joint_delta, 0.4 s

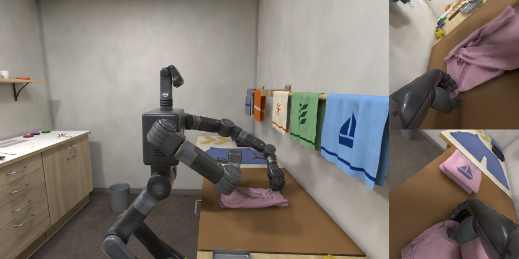R joints 56 6 -81 91 58 -67 -7, 338 127 817, -1 -17 -99, 4 99 -17, 25, tips 15 26 124, 21 66 125, 4 67 125, -13 68 121, -28 70 110. L joints 80 23 -113 46 -31 51 93, 580 135 815, 1 -7 -100, -14 99 -7, 21, tips 15 -31 123, 21 -67 125, 4 -67 125, -13 -64 122, -28 -66 109. Torso joints 323. Base. Camera 209 -1154 1390, -6 98 -18, 100 6 -1

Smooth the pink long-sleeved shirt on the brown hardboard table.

R500499499499499500500482t501516496i500493498m500498499r500494500l501494500 L498500500499500500498483t501489497i500508498m500504499r500503500l500502500 B500500500
